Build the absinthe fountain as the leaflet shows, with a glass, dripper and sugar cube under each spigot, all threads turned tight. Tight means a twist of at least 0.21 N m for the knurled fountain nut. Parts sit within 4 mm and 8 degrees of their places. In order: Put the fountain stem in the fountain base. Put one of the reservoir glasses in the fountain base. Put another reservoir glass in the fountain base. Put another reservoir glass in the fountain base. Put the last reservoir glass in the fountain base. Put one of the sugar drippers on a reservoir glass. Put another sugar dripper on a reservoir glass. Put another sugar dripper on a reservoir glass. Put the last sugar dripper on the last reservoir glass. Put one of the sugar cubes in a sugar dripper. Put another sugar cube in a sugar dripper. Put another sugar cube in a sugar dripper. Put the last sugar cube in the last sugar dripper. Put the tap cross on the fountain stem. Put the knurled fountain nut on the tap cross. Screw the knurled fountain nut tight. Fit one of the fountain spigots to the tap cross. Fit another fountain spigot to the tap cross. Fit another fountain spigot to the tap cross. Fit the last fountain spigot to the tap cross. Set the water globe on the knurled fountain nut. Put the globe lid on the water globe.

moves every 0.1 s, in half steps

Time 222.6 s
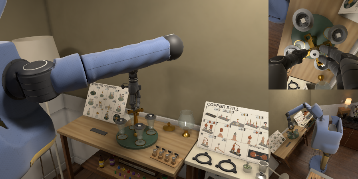C520 R493658601500600500518500598030t500473677i515526678m485526678e538544506

R500498498500404500500
R500496498500404500500e496482503
R500498498500404500500
R500496500500404500500
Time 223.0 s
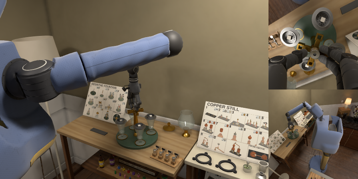C520 R494659600500600500457500590030t500473677i515526678m485526678e537540506

R498496500500402500500e495486507
R498496500500402500500
R498496500500402500500
R498498500500402500500e493482507
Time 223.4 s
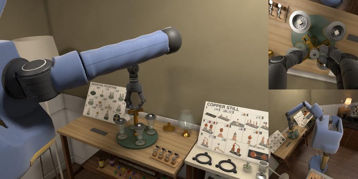C520 R494658601500600500405500530030t500473677i515526678m485526678e536536507

R496496503500402500500
R496496503500404500500
R496496501500404500500e495484505
R496496501502404500500
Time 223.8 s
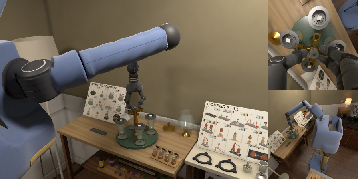C520 R494658602500600500409500459030t500473677i515526678m485526678e534532509

R496496501502402500500
R494496501500404500500e491482510
R494498499500404500500
R494496499500404500500e489478510
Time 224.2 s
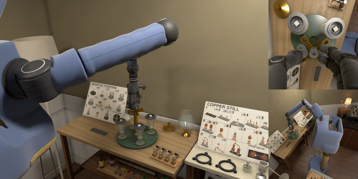C520 R494658602500600500451500413030t500473677i515526678m485526678e533527510

R496498499500404500500
R496496499500402500500
R494496499500400500500e489480510
R493496497500400500500
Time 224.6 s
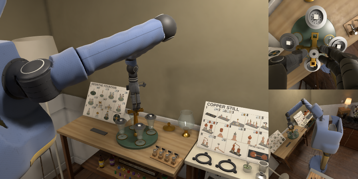C520 R493658602500600500521500402030t500473677i515526678m485526678e530522512

R493496497500398500500e489476508
R495496497500400502500
R495496497500400502500e487476508
R497498496500404500500e496494503
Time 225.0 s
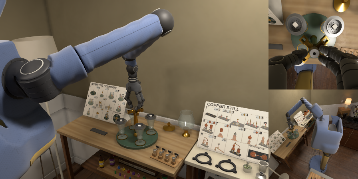C520 R493659601500600500587500451030t500473677i515526678m485526678e528516513

R495496497502408500500e518538489
R497498494500430500500e528558483
R499498496500466500500
hold
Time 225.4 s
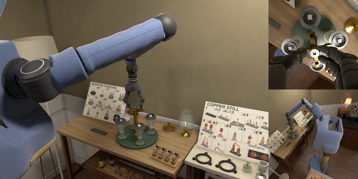C520 R493659601500600500600500499030t500473677i515526678m485526678e531522511

hold
hold
hold
Rt500504500i500496500m500496500
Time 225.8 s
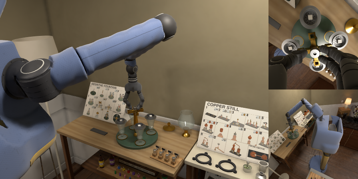C520 R493658601500600500600500499030t500473677i515526678m485526678e531522511

Rt500505500i500494500m500494500e506514497
Rt500505500e508522497
Rt500505500i500494500m500494500
Rt500505500i500500499m500494500
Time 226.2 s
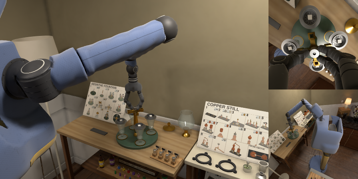C520 R493659601500600500600500499020t500478677i515521679m485520678e532525510

Rt500501500m500494500
R496496499t500504498i500495498m500497498
Rt500510496i500488497m500492496
R498496498500502500500t500514494i500486496m500489495e504514499
